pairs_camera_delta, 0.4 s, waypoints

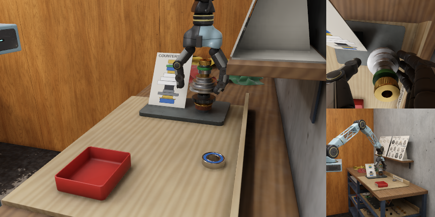R 119 -79 887, 2 93 37, 96 9 -28, 105, tips 0 -67 176, 30 52 179, 0 62 178, -30 52 178. Camera 373, -2 -93 -37

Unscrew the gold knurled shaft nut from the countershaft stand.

position x=+8 y=-1 z=-2 rotation rx=+0.3 ry=+0.2 rz=-0.1 grip=-22 thumb thumb_x=+0 thumb_y=+0 thumb_z=+0 index index_x=+0 index_y=-11 index_z=-1 middle middle_x=+0 middle_y=-13 middle_z=+0 ring ring_x=+0 ring_y=-11 ring_z=-1
